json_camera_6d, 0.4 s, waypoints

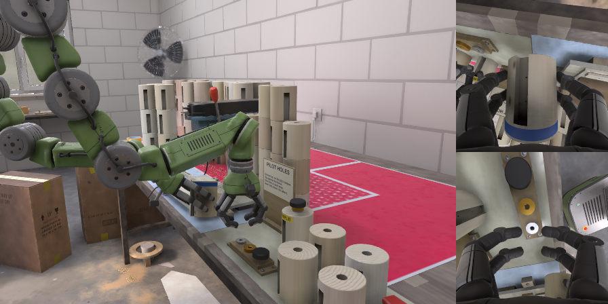R 35 192 956, 1 97 23, -96 7 -26, 27, tips 18 -22 131, 18 22 131, -18 22 131, -18 -22 131. L -77 148 1082, 78 55 29, -37 4 93, 73, tips 19 44 146, 18 -45 146, -18 -45 146, -18 44 146. Base. Camera 466, -2 -98 -22
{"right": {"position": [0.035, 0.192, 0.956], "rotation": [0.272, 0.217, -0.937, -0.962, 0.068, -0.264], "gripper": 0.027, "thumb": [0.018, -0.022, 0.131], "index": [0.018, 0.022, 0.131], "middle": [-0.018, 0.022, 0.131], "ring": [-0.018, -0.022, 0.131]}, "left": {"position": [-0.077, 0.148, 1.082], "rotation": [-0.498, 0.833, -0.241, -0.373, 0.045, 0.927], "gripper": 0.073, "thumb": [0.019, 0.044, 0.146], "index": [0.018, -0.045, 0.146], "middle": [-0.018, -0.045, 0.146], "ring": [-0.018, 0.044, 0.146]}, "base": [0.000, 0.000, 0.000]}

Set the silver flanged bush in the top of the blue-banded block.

{"right": {"position": [0.036, 0.217, 0.962], "rotation": [0.408, 0.190, -0.893, -0.913, 0.111, -0.393], "gripper": 0.027, "thumb": [0.018, -0.022, 0.131], "index": [0.018, 0.022, 0.131], "middle": [-0.018, 0.022, 0.131], "ring": [-0.018, -0.022, 0.131]}, "left": {"position": [-0.037, 0.165, 1.070], "rotation": [-0.486, 0.873, 0.039, -0.214, -0.162, 0.963], "gripper": 0.058, "thumb": [0.018, 0.014, 0.140], "index": [0.018, 0.000, 0.133], "middle": [-0.018, -0.001, 0.134], "ring": [-0.018, -0.001, 0.133]}, "base": [0.000, 0.000, 0.000]}
